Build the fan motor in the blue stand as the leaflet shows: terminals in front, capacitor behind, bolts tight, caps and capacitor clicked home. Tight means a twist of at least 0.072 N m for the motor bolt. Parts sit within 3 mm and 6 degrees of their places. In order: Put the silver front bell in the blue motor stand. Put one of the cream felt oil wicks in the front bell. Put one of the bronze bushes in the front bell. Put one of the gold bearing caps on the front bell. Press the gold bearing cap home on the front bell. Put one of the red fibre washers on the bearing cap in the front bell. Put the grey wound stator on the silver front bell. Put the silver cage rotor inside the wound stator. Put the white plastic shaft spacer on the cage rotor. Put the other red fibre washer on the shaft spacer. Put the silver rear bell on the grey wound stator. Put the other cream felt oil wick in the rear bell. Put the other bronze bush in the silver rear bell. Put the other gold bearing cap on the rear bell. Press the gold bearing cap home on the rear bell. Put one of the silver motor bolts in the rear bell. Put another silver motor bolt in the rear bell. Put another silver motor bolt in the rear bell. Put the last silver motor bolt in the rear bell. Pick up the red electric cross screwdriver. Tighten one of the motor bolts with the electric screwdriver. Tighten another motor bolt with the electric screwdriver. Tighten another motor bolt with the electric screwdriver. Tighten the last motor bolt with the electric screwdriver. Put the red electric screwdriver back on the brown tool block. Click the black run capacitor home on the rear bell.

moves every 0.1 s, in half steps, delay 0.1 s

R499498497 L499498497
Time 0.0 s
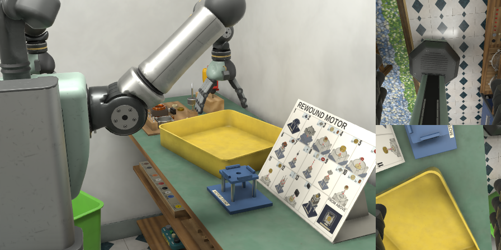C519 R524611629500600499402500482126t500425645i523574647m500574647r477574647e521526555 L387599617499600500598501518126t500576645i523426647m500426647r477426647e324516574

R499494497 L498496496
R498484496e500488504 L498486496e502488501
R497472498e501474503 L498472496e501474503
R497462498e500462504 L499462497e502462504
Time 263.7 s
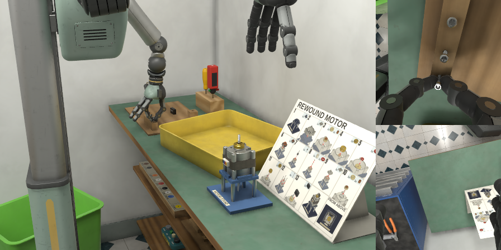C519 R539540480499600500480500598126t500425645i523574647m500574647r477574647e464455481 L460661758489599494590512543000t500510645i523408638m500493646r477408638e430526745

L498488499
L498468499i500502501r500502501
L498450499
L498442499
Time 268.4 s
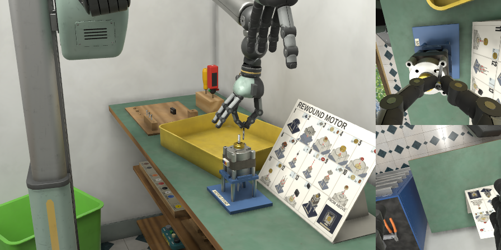C519 R539540480499600500480500598126t500425645i523574647m500574647r477574647e464454480 L539620609490599499598510518000t500510645i523414642m500493646r477414642e513516668

L496508502
L496504502
hold
hold
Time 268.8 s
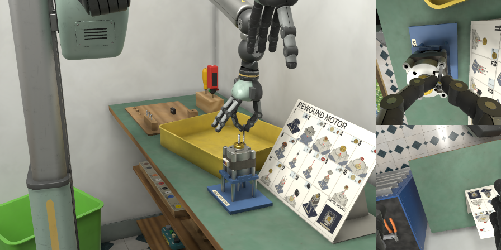C519 R539540480499600500480500598126t500425645i523574647m500574647r477574647e464454480 L539621609492600499598508518000t500511645i523414642m500493646r477414642e513517668

hold
L497500501
L497502501
hold
hold
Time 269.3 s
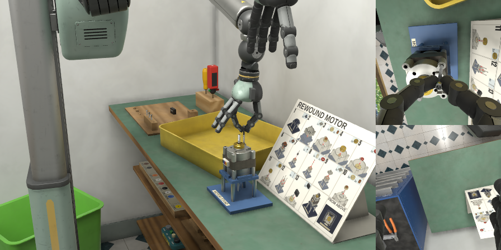C519 R539540480499600500480500598126t500425645i523574647m500574647r477574647e464454480 L539622609492600499598508518000t500511645i523414642m500493646r477414642e513517668

L497498501
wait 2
L497504501
L496512502
L496518502
L499522502
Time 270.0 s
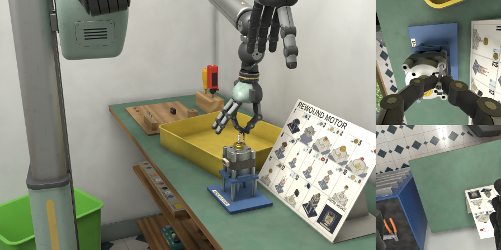C519 R539540480499600500480500598126t500425645i523574647m500574647r477574647e464454480 L539624609491600499598509518000t500511645i523414642m500493646r477414642e513519668

L499524502
L496524502
L496520502
L496514502
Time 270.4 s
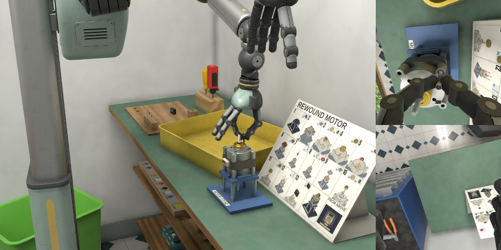C519 R539540480499600500480500598126t500425645i523574647m500574647r477574647e464454480 L539629609491600499598509518000t500511645i523414642m500493646r477414642e513522666

hold
hold
hold
Lt500498499m500505498
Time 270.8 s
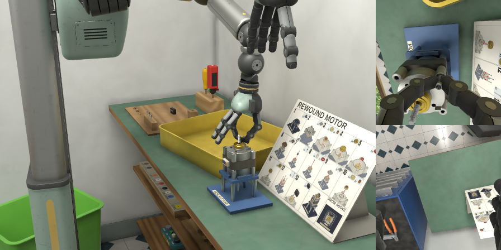C519 R539540480499600500480500598126t500425645i523574647m500574647r477574647e464454480 L539631609492600499598508518000t500511645i523414642m500493646r477414642e513523666

Lt500499500m500501500
Lt500501500m500499500
hold
Lt500501500m500499500
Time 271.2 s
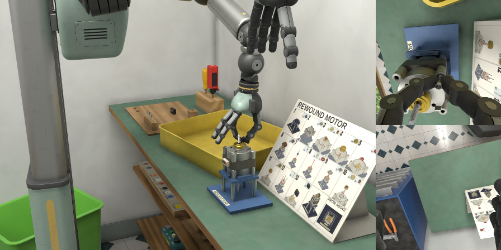C519 R539540480499600500480500598126t500425645i523574647m500574647r477574647e464454480 L539631609492600499598508518002t500512645i523414642m500492647r477414642e513523666

Lt500502500m500499500
Lt500505500m500495500
Lm500496500
Lt500502500i500493495m500496500r500493495
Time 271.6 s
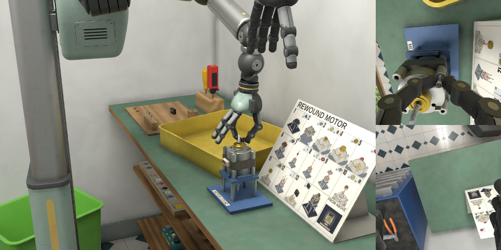C519 R539540480499600500480500598126t500425645i523574647m500574647r477574647e464454480 L539631609492600499598508518009t500515645i523414642m500489646r477414642e513523666

Li500490493r500490493
Li500489492m500498500r500489492
Li500490492r500490492
Li500493494r500493494
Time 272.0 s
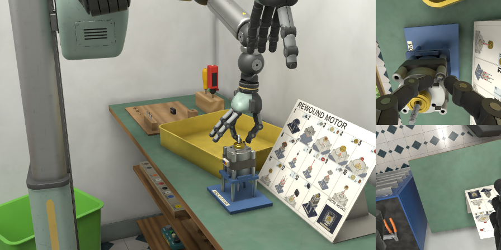C519 R539540480499600500480500598126t500425645i523574647m500574647r477574647e464454480 L539631609492600499598508518012t500516645i523403634m500486647r477403634e513523666

Li500495496r500495496
hold
Li500498499r500498499
hold
L499488502t500502499m500498500
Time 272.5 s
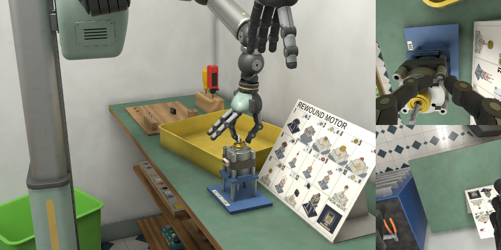C519 R539540480499600500480500598126t500425645i523574647m500574647r477574647e464454480 L539631609492600499598508518012t500516645i523397629m500486647r477397629e513523666

L499468502
L497450501i500499499r500499499
L496438502t500501500i500498498r500498498
L492440509
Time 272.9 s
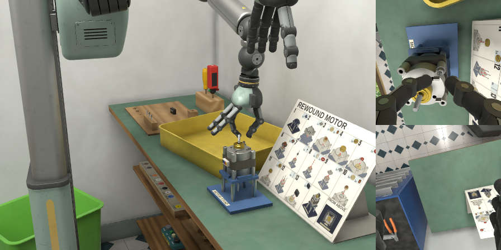C519 R539540480499600500480500598126t500425645i523574647m500574647r477574647e464454480 L539625609492600499598508518015t500517645i523399631m500484647r477399631e513520668

L487456522e500466523
L475474543
L465488568502498501500
L454498589
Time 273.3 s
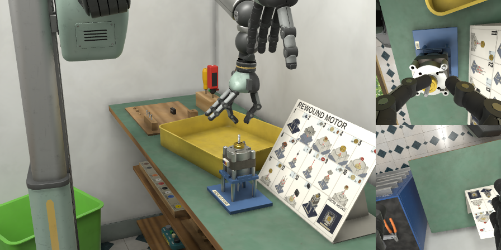C519 R539541480499600500480499598126t500425645i523574647m500574647r477574647e464455481 L536615614492600499598508518016t500518645i523399631m500484647r477399631e513512675

L444508604
L440514611499498502500
L439518612
L442518610500498500500e446500596
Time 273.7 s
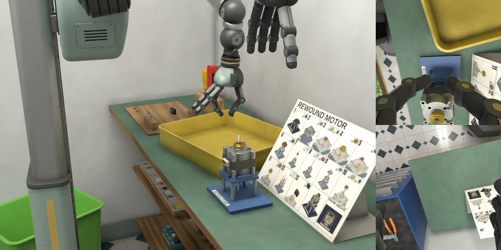C519 R539540480499600500480500598126t500425645i523574647m500574647r477574647e464455481 L524617638491600499598509520016t500518645i523399631m500484647r477399631e503513702

L441520612500496500500e438496593
L441522609
L440524611502498501500
L441524609502496501500
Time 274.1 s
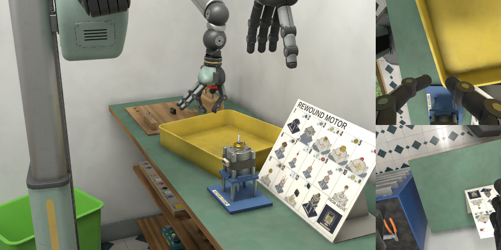C519 R539540480499600500480500598126t500425645i523574647m500574647r477574647e464455480 L511622662491600498597509522016t500518645i523399631m500484647r477399631e487513722

L442524610
L441526612499498502500
L441526609499496502500e396522559
L440526611e390516553
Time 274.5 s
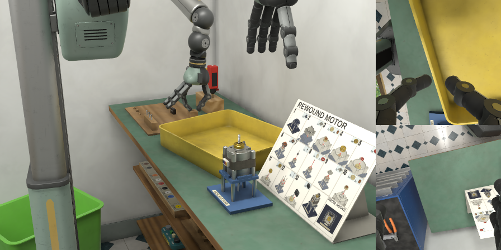C519 R539540480499600500480500598126t500425645i523574647m500574647r477574647e464455480 L499627685490599498597510524016t500518645i523399631m500484647r477399631e466516737

L440528611500496500500e392516541
L442528607e397518530
L440530611502496501500
L443526608
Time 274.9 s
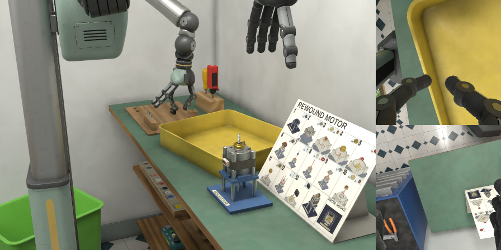C519 R539540480499600500480500598126t500425645i523574647m500574647r477574647e464455481 L486634709490599497596511526016t500518645i523399631m500484647r477399631e442519745

L441528609500498500500
L440530606500498500500
L442532607500496500500
L443530605
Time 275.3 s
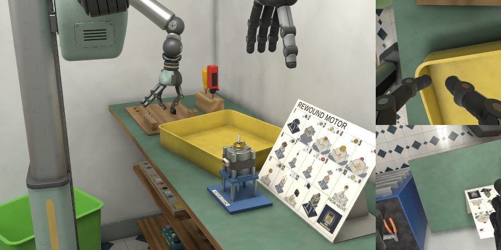C519 R539540480499600500480500598126t500425645i523574647m500574647r477574647e464455481 L474640732489599497595511528016t500518645i523399631m500484647r477399631e427520746

L442530607
L446528600500498500500
L447526594
L456522579
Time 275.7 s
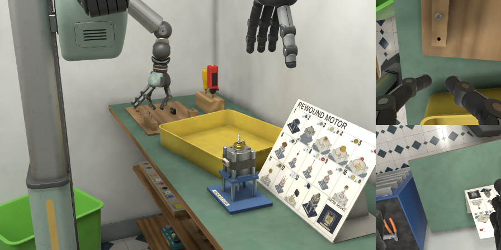C519 R539540480499600500480500598126t500425645i523574647m500574647r477574647e464455481 L462647755489599496595512530016t500518645i523399631m500484647r477399631e422520746

L466516561
L480508537
L492502514
hold
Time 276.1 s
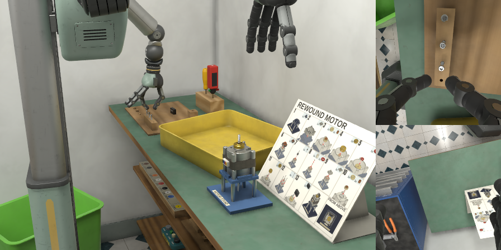C519 R539540480499600500480500598126t500425645i523574647m500574647r477574647e464455481 L456650767489599496595512530016t500518645i523399631m500484647r477399631e422521746

hold
hold
hold
L499498497
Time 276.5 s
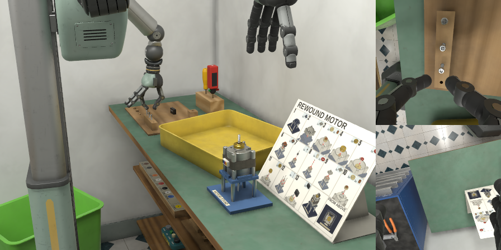C519 R539540480499600500480500598126t500425645i523574647m500574647r477574647e464455481 L456650766489599496595512530016t500518645i523399631m500484647r477399631e422521746

L500500496
hold
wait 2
L498512499
L498528499
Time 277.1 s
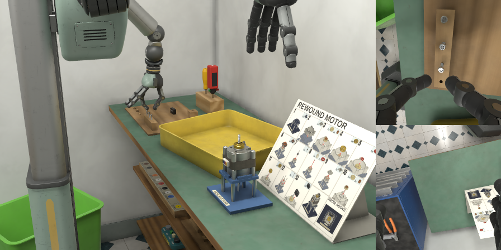C519 R539540480499600500480500598126t500425645i523574647m500574647r477574647e464455481 L457651766489599496595512530016t500518645i523399631m500484647r477399631e423522746

L498538499502498501500
L498536499
L498530499
L498520499e506516497
